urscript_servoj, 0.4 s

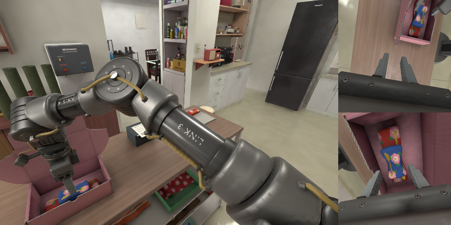R joints 114 -9 -126 67 -61 37 -100, 593 -1 948, 0 1 -100, 100 -3 0, 62. L joints 118 12 -138 47 -53 67 -131, 690 202 1064, -2 -40 -92, -100 4 0, 28. Torso joints 670. Base. Head -38 28. Camera 123 -55 1394, 70 -54 -47, -62 -79 0
servoj([1.9904, -0.1606, -2.1932, 1.1691, -1.0654, 0.6406, -1.7403]) # right
rq_move(111) # right
servoj([2.0552, 0.2016, -2.4094, 0.8221, -0.9271, 1.1640, -2.2933]) # left
rq_move(190) # left
set_torso([0.670])
set_base([0.000, 0.000, 0.0000])
set_head([-0.6626, 0.4880])

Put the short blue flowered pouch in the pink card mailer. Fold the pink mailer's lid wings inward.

servoj([2.0884, 0.1628, -2.0926, 1.4313, -1.0255, 0.6071, -1.7667]) # right
rq_move(160) # right
servoj([2.0565, 0.2054, -2.4068, 0.8263, -0.9283, 1.1608, -2.2943]) # left
set_base([0.000, 0.000, -0.0002])
